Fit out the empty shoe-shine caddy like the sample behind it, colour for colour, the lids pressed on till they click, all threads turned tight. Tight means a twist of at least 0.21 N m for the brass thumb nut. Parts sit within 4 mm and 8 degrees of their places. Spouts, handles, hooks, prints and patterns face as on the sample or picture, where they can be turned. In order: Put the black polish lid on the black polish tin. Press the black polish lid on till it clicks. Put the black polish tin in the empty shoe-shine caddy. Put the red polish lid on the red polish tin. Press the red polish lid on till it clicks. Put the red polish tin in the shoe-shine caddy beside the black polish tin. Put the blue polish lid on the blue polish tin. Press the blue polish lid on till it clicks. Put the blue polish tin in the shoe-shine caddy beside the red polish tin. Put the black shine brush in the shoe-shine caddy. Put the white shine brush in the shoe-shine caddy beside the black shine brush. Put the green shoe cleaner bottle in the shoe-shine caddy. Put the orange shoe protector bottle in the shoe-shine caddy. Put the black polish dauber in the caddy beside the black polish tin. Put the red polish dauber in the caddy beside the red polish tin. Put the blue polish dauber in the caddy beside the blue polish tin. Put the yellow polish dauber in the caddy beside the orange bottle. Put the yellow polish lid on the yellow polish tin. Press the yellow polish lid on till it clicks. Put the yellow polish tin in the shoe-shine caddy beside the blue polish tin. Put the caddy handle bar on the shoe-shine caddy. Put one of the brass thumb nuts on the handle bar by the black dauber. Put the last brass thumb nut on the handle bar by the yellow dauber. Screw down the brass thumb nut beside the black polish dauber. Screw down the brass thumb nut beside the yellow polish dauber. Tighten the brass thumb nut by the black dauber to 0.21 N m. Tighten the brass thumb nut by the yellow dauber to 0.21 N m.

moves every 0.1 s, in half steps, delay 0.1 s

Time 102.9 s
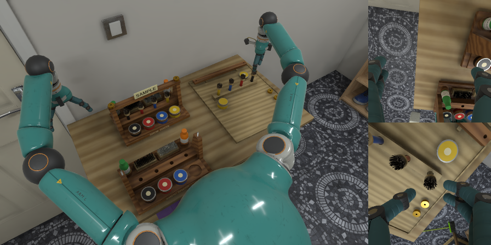C552 R590698493500600500540501591042t500470646i512529647m488529647e604652421 L395675392499600500582500558126t500575645i512426647m488426647e413639323

hold
R500502500t500503500i500497500m500497500
R498514501t500504499m500497499
R498530501t500503500m500497500
R498540501t500503499i500497499m500497499
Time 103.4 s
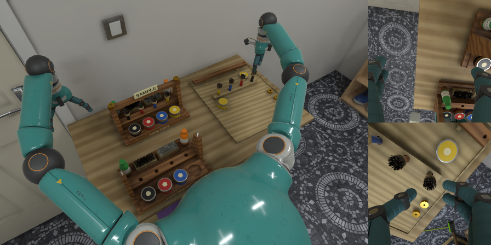C552 R590698493500600500540500592040t500471645i512528647m488528647e604653421 L395675392499600500582500558126t500575645i512426647m488426647e413639323

R501544502t500499500i500499500m500500501
R501538502t500499500m500500501
R500528500m500501500
hold
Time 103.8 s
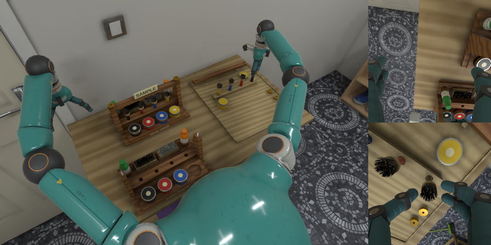C552 R590707493500600500540500592035t500473645i512525646m488526647e605656420 L395675392500600500582500558126t500575645i512426647m488426647e413639323

Rm500500499
R500500500
hold
Rt500503500i500496500m500496500
R500502500t500504500i500495500
